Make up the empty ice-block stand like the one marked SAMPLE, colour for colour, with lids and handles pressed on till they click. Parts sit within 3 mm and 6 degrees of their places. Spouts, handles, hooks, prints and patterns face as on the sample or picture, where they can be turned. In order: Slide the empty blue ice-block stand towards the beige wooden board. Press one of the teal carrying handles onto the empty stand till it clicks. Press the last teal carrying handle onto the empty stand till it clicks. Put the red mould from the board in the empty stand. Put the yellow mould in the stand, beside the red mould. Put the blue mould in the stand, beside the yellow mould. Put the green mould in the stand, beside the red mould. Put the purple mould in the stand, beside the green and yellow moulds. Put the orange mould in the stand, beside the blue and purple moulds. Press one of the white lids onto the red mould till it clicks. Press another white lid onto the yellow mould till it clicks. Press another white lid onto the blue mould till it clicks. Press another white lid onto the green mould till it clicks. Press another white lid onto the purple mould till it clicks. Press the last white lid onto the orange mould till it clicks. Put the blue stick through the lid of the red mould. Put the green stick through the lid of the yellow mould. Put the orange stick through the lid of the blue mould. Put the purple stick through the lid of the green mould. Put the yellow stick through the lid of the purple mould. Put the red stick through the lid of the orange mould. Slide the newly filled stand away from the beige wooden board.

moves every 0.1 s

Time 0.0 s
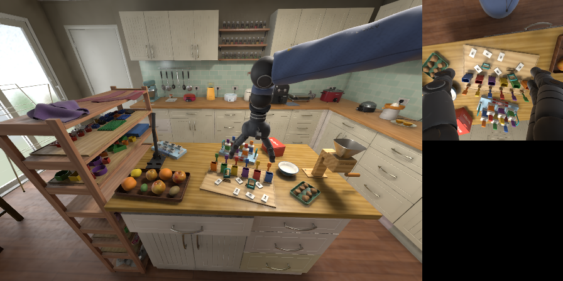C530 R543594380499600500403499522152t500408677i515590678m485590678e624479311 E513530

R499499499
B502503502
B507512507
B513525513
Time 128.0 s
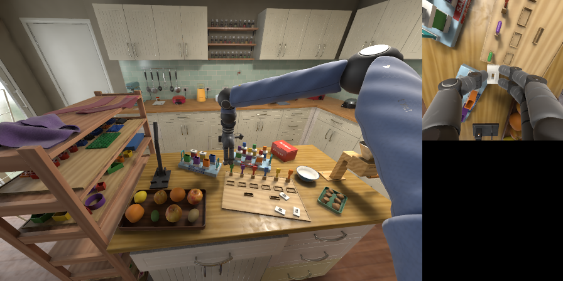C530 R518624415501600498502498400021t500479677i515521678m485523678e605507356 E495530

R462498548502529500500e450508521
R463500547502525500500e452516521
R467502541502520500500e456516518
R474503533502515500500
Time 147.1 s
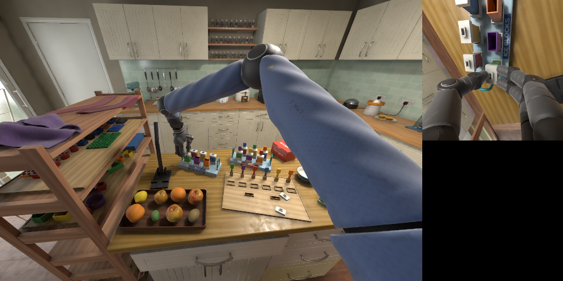C530 R458629437510597523459525412017t500480676i515517678m485520678e535505364 E495530

R499505499
R498505499
R499504499
R499504499
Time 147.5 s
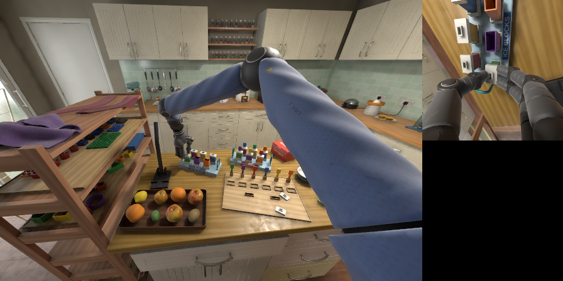C530 R458631437510597523459525412017t500480676i515517678m485520678e535506364 E495530

R499499499
R499498498
hold
hold
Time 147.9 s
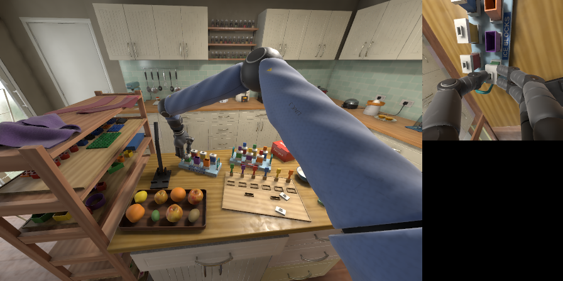C530 R457631437510597523459525412016t500480676i515517678m485520677e535507364 E495530

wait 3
Rt500501500i500498499m500499500
R499498499t500499500i500501500m500501500
Rt500498500i500502500m500502500
Rt500497500i500503500m500503500
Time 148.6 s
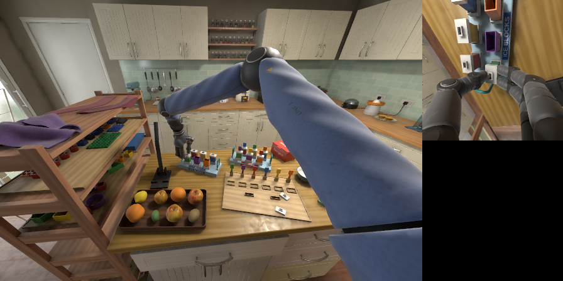C530 R457631437510597523459525412019t500478676i515518678m485520678e535506364 E495530

Rt500496500i500504500m500504500
Rt500493500i500509500m500507500
hold
hold
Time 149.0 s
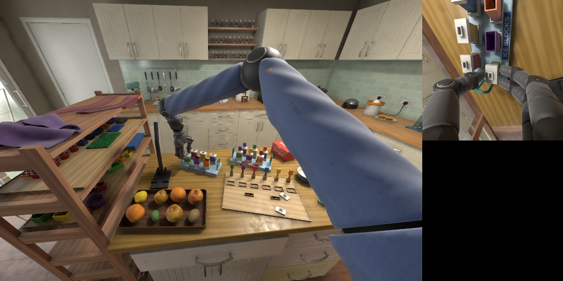C530 R457631437510597523459525412031t500472676i515525678m485526678e535506364 E495530

Ri500503500
hold
hold
R499498499499500501500t500499501
R500498500496499502500
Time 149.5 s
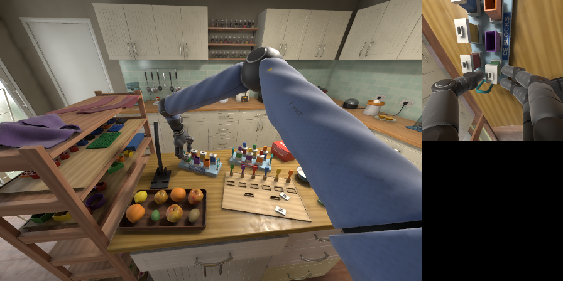C530 R457631437510597523459525412035t500471676i515528678m485528678e536507364 E495530

R501499501492498503500
R501500502488497505500
R500501503486497505500
R500501503488497504500
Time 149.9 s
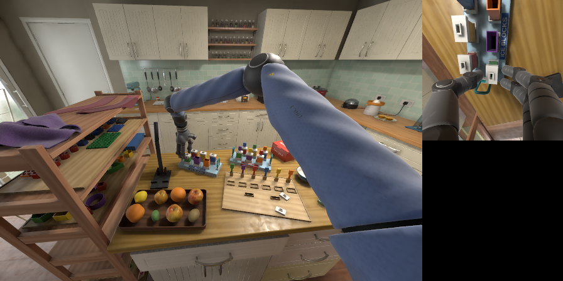C530 R458631438503600507461508408036t500470677i515528678m485528678e537511366 E495530

R499500501492498503500
R500499499496499502500
hold
hold
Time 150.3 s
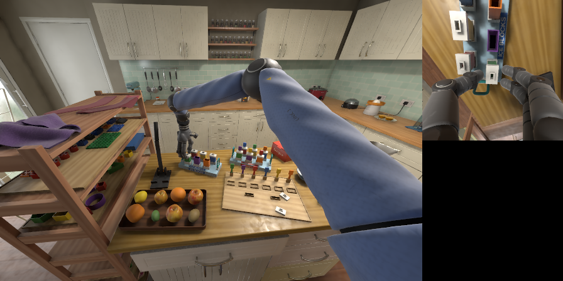C530 R458632438500600500463500407036t500470677i515528678m485528678e538513367 E495530

R499499499
Rt500502500i500499500
Rt500506500i500495500m500496501
R500499499
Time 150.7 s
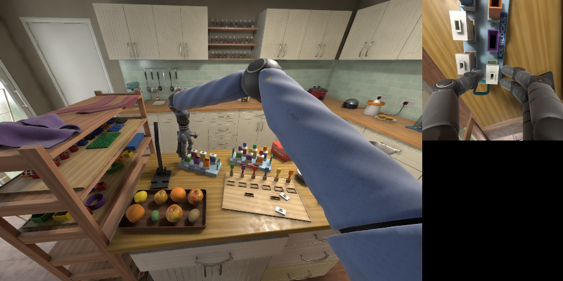C530 R458632438500600500463500407033t500472677i515527678m485528678e537513367 E495530

Rt500506500i500495500m500496500
R500499499500499499500t500506500i500495500m500494500
Rt500506500i500495500m500494500
Rt500501500i500499500
